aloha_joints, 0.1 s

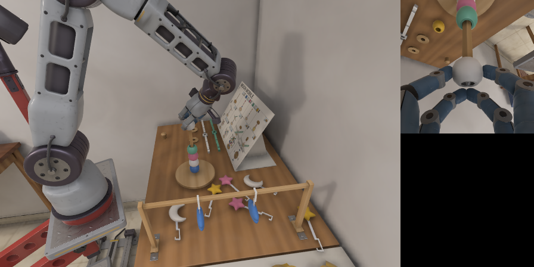R joints 12 20 115 34 74 127, 693 56 1024, -26 61 -75, -92 -39 0, 35, tips 18 -25 146, 18 26 146, -18 4 146, -18 -7 146. Torso joints 387. Base. Camera 457 -575 1382, 35 77 -53, 89 -45 -8
[0.204, 0.352, 2.008, 0.600, 1.300, 2.216, 0.28, 0.018, -0.025, 0.146, 0.018, 0.026, 0.146, -0.018, 0.004, 0.146, -0.018, -0.007, 0.146, 0.387, 0.000, 0.000, 0.000]

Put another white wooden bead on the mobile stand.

[0.203, 0.414, 2.041, 0.617, 1.220, 2.160, 0.16, 0.018, -0.010, 0.141, 0.018, 0.005, 0.139, -0.018, -0.017, 0.134, -0.018, 0.013, 0.135, 0.387, 0.000, 0.000, 0.000]
